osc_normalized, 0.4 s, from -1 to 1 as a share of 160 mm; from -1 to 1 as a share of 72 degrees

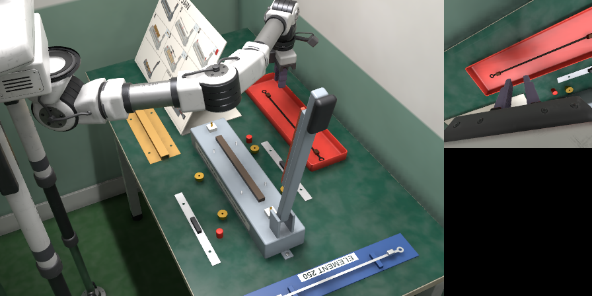R 834 164 117, 0 2 -100, -3 -100 -2, 24. Base. Camera 359 -1028 1055, 17 71 -69, 96 -27 -3

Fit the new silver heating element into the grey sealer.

[-0.168, -0.554, -0.002, -0.005, -0.002, -0.279, 0.56, 0.000, 0.000, 0.000]
